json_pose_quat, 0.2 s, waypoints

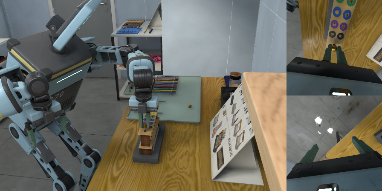R 379 -330 233, 0 0 -100, 25 97 0, 110. L 607 -37 179, -1 0 -100, 94 35 -1, 17. Base. Camera 1135 -871 804, -48 76 -45, 86 51 -5
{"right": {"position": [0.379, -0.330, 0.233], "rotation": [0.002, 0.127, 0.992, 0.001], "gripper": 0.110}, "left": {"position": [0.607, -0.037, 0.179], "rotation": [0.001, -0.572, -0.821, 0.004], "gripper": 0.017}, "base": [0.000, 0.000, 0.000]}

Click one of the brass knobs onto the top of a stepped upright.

{"right": {"position": [0.379, -0.329, 0.233]}, "left": {"position": [0.608, -0.039, 0.175], "rotation": [0.001, -0.571, -0.821, -0.001], "gripper": 0.000}, "base": [-0.001, 0.000, 0.000]}
